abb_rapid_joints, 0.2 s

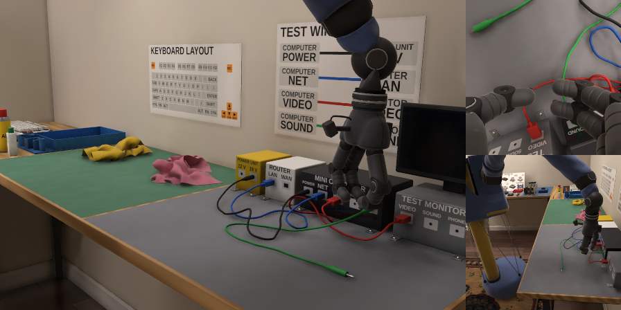R joints -9 125 -50 90 -29 37 66, 377 -975 79, -1 5 -100, 87 50 2, 20, tips 0 -22 159, 15 20 161, -15 20 160. Torso joints 656. Base. Camera -515 -972 345, 95 25 -20, 26 -97 1
MoveAbsJ [-8.9,125.2,-50.2,90.2,-28.8,36.8,66.4], vmax, fine, tool0;
g_MoveTo 19.7;
Set_thumb [0.0,-22.0,158.8];
Set_index [15.2,20.0,160.5];
Set_middle [-15.2,20.4,160.2];
Set_torso [655.7];
Set_base [0.0,0.0,0.0];

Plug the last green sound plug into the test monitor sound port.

MoveAbsJ [-0.9,125.1,-55.5,93.8,-30.9,33.6,79.3], vmax, fine, tool0;
g_MoveTo 19.6;
Set_thumb [0.0,-22.1,158.7];
Set_index [15.2,20.2,160.5];
Set_middle [-15.2,20.6,160.1];
Set_base [0.1,0.0,0.0];
